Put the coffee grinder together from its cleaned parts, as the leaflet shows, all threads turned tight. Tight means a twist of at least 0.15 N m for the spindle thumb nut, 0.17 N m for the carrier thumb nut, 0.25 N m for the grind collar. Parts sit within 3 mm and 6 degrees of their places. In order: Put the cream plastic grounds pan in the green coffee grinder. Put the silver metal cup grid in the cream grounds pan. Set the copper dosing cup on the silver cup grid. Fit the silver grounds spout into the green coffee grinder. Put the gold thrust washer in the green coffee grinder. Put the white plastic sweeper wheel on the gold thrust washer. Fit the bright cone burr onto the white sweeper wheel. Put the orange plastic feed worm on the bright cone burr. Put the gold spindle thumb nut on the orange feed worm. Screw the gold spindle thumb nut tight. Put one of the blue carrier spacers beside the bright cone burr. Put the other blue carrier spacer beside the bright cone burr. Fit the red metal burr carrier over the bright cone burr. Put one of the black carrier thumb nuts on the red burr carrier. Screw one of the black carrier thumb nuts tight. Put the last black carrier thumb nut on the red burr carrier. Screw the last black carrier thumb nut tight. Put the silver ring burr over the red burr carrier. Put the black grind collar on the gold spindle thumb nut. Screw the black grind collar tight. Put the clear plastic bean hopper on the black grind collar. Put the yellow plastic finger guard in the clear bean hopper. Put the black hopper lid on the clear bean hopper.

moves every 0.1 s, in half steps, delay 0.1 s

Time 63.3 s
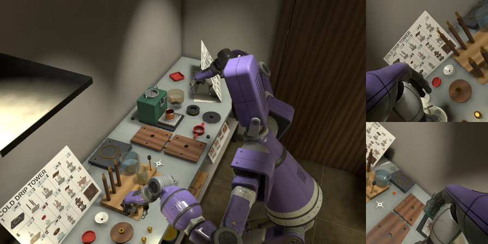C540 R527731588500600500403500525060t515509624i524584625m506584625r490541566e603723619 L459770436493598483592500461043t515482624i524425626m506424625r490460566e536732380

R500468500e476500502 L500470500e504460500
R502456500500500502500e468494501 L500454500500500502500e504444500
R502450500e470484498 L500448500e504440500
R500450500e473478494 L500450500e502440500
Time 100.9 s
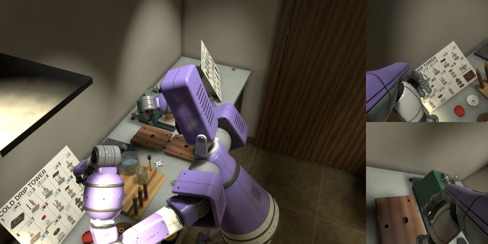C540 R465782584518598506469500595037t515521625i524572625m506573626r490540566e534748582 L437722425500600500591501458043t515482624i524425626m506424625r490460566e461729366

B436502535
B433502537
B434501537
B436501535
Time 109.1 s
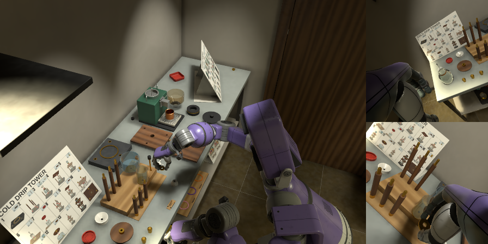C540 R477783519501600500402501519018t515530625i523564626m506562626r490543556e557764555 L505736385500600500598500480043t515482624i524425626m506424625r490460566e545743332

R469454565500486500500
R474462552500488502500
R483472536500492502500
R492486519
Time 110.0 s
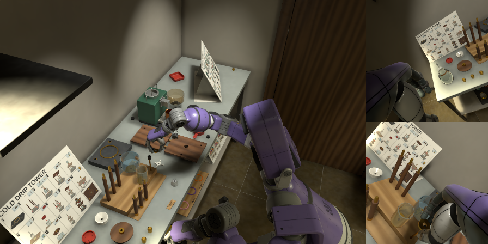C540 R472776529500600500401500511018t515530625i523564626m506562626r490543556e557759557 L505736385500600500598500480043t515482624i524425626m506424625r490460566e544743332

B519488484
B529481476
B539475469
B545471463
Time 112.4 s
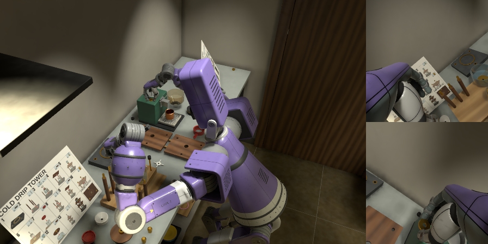C540 R458771636501600500407501536018t515530625i523564626m506562626r490543556e546755620 L440736477500600500585500447043t515482624i524425626m506424625r490460566e459743413

R492484603500476502500
R492496599502480502500
R493506589502482500500
R497518558502488500500
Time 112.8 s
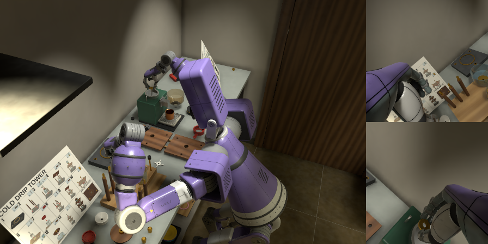C540 R457768658500600499402500520018t515530625i523564626m506562626r490543556e535747618 L440736477500600500585500447043t515482624i524425626m506424625r490460566e459743413

R498530528502494500500
R499524512
hold
hold
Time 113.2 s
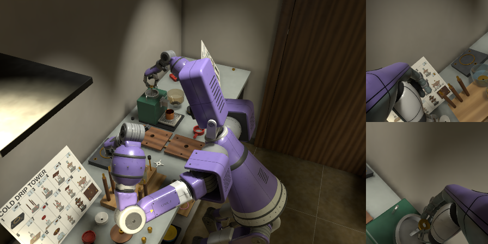C540 R457772664500600499401500515018t515530625i523564626m506562626r490543556e532747617 L440736477500600500585500447043t515482624i524425626m506424625r490460566e459743413

hold
hold
hold
R502500500
hold
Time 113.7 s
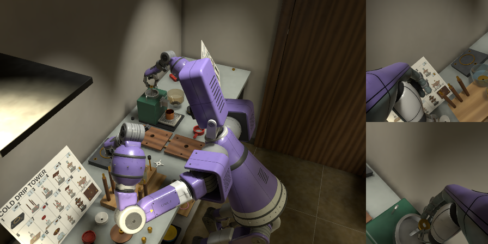C540 R457772664500600500401500515018t515530625i523564626m506562626r490543556e533747617 L440736477500600500585500447043t515482624i524425626m506424625r490460566e459743413

Rt499509498i499495498m500497499
hold
hold
R500504498
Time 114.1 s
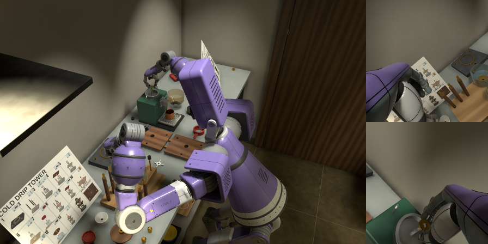C540 R457773664500600500401500515018t513530625i523563625m506562626r490543556e533747617 L440736477500600500585500447043t515482624i524425626m506424625r490460566e459743413

R500510498
R500512498t502509497m500496498
R500512500
R500508500
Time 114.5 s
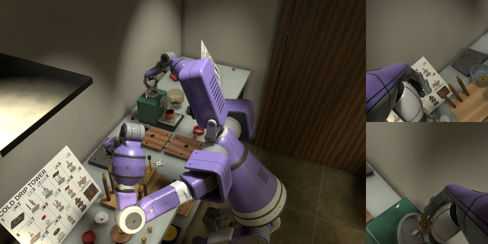C540 R457775664500600500401500515018t514530624i523563625m507562626r490543556e534749617 L440736477500600500585500447043t515482624i524425626m506424625r490460566e459743413

hold
hold
R500516500
R500534500
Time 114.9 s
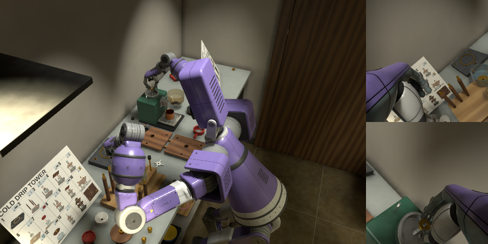C540 R457776663500600500401500515018t514530624i523563625m507562626r490543556e534750617 L440736477500600500585500447043t515482624i524425626m506424625r490460566e459743413

R500542500
R500540500
R500532500
R500524500t501507499i500496499m500497499
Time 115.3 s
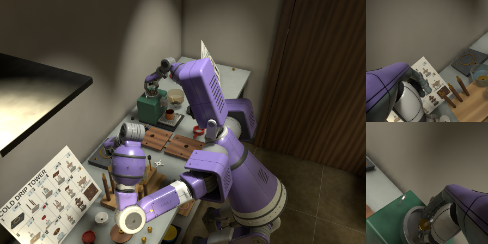C540 R457785664500600500401500515018t515530624i523563625m507561625r490543556e535754617 L440736477500600500585500447043t515482624i524425626m506424625r490460566e459743413

R500512500t500502500i500499500m500499500
Rt500499500i500501500m500501500
Ri500502500m500502500
Rt500498500i500502500m500504500
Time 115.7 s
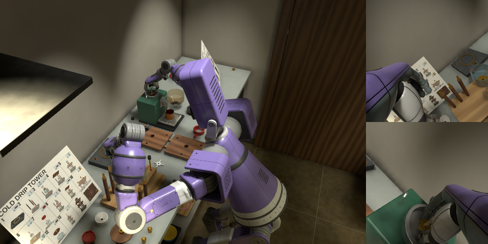C540 R457785664499600500401499515020t514528624i524565625m507561625r490543556e536755617 L440736477500600500585500447043t515482624i524425626m506424625r490460566e459743413

Rt500498500i500503500
Rt500498500m500506501
Rm500506501
Ri500499500m500507501
Ri500499500
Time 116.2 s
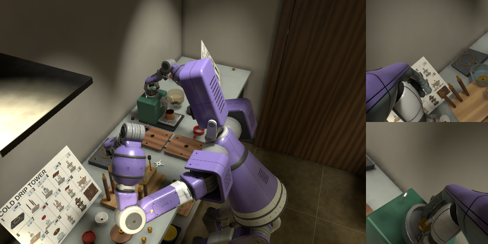C540 R457785664499600500401499515024t514526624i524567625m507563625r490543556e536755617 L440736477500600500585500447043t515482624i524425626m506424625r490460566e459743413

R498504500m499508502
R496484500
R496460500m499509502
R496440500
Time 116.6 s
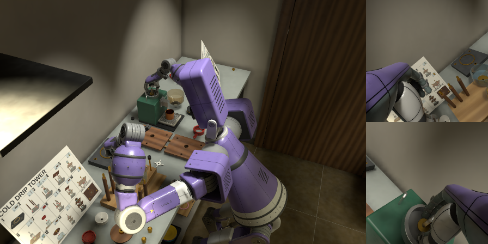C540 R457781664500600500401500515027t514526624i524567625m506570626r490543556e535753617 L440736477500600500585500447043t515482624i524425626m506424625r490460566e459743413

R500432500m500500499r500498504
R502438500i500501500m501497499r500499505
R500454500r500499505
R500476500t501500500r500499506
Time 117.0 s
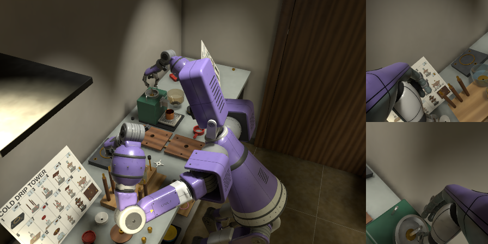C540 R457769664500600500401500515027t514526624i524567625m507569626r490542560e532745617 L440736477500600500585500447043t515482624i524425626m506424625r490460566e459743413

Rm500499500
R500500500r500499504
hold
hold
Rt500496501i500506502m499496497
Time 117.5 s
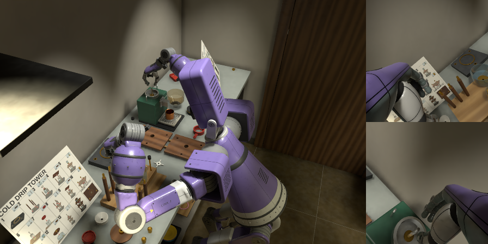C540 R457768664500600500401500515027t515526624i524568625m507568626r490540566e532745617 L440736477500600500585500447043t515482624i524425626m506424625r490460566e459743413

Rt500484502i498518503m498483486
Rt500472501i497529501m499478470
Rt500470499i493530497m500481459
Rt500476496i494521495m501491464
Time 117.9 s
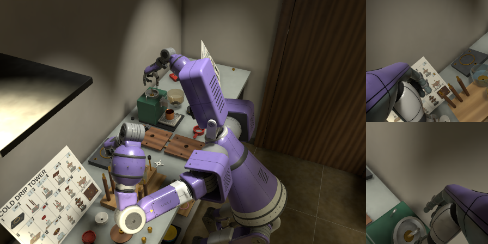C540 R457768664500600500401500515054t515501626i520596627m505545596r490540566e532745617 L440736477500600500585500447043t515482624i524425626m506424625r490460566e459743413

Ri495510497m501497482
Rm501499494
Rm500500497
Rt500499500
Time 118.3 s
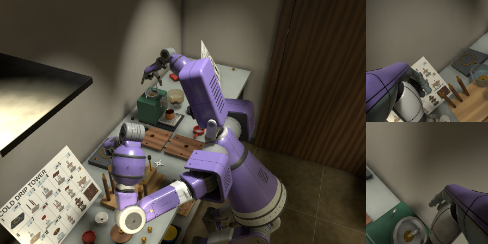C540 R457768664500600500401500515070t515488623i516605624m506543577r490540566e532745617 L440736477500600500585500447043t515482624i524425626m506424625r490460566e459743413

hold
hold
hold
R504506476500496500500t500510502i499491502e527518508
R508514447500492500500t500515502i499486502
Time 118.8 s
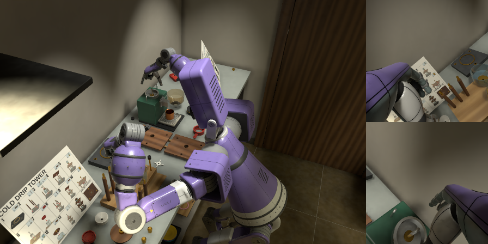C540 R457768662500600500401500514069t515489623i515604624m506543575r490540566e534746617 L440736477500600500585500447043t515482624i524425626m506424625r490460566e459743413

R512522423500488500500t500516499i500484498
R514526405500484500500t500512494i500489494
R515530394498484500500t500510488i500490487
R515528396498484500500t501510484i501489484
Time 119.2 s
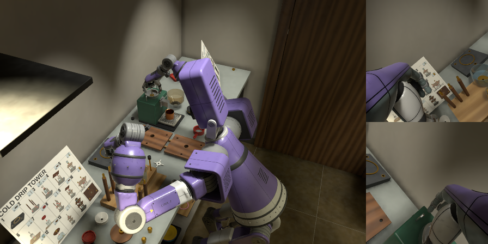C540 R460774642500600501400500504041t515508619i515585619m506543575r490540566e546756620 L440736477500600500585500447043t515482624i524425626m506424625r490460566e459743413

R515530394498484500500t501510487i501490488
R515530394498484500500t500504495i500499499e540514503
R515532394498482500500t500504498i500500502m500500498r500500499e534514501
R516534398498482500500t500503499i500497499m500500499r500500501
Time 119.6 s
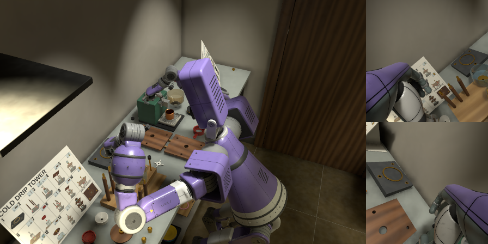C540 R463780619500600501400500492029t516517608i515578611m506543574r490540566e555761620 L440736477500600500585500447043t515482624i524425626m506424625r490460566e459743413

R516538398498484498500i501498497
R514540399498484500500t501503499i501499497m500500501r500500501
R514544401498484500500t500501500i500499499
R514546405498484500500t500501500i500496499m501500500r500500499
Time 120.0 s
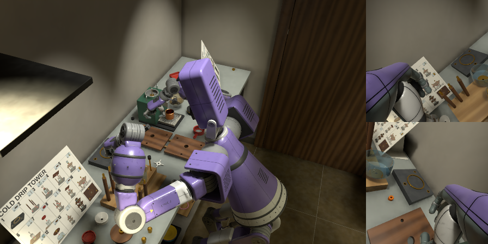C540 R466789598500600501402500480024t516520606i517575607m506543574r490540566e558765619 L440736477500600500585500447043t515482624i524425626m506424625r490460566e459743413

R514548403498482500500t500503499i501493498m501500497r500500497
R512546405498484500500t501500500i500499500m500501500r500499500
R514548403500484498500t500501500i500499500r500500501
R514550405500484498500t500499500i499503501m500500502
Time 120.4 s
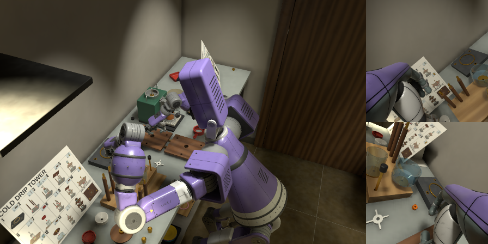C540 R469801574500600500406500467021t517521606i517571607m506544574r490540566e556772616 L440736477500600500585500447043t515482624i524425626m506424625r490460566e459743413

R512556409500484500500i500501501
R511566419498486500500
R508578451498492500500
R504586476
